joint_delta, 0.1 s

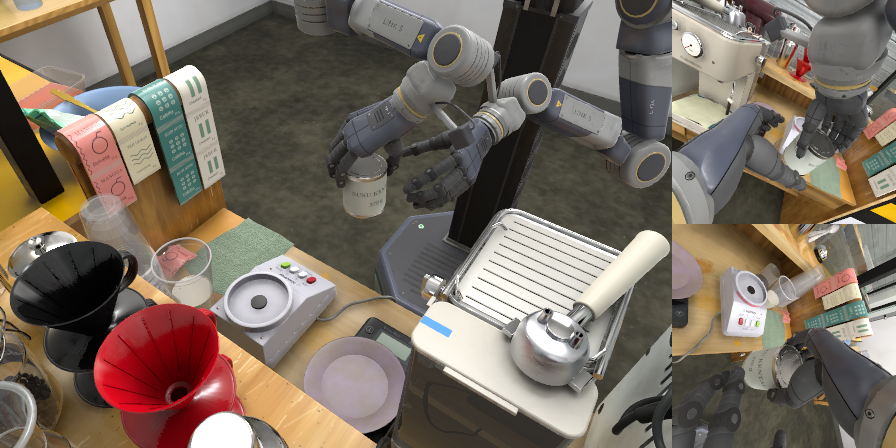R joints 4 86 -86 75 53 -115 98, 517 -60 203, -18 -18 -97, 77 -64 -2, 65, tips 15 9 125, 21 90 125, 4 89 126, -13 82 122, -27 85 109. L joints 62 15 -103 120 -24 -55 108, 476 -3 210, 52 -73 -45, -83 -55 -7, 96, tips 15 9 124, 21 -102 125, 4 -103 125, -12 -103 122, -28 -100 104. Torso joints 541. Camera 1044 254 706, -57 -41 -71, -58 81 0

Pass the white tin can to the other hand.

R500501501500500499499485t501536492i499477498m501486498r500499500l500501500 L506503492503499498503499t500500500i500500500r500500500l500500500
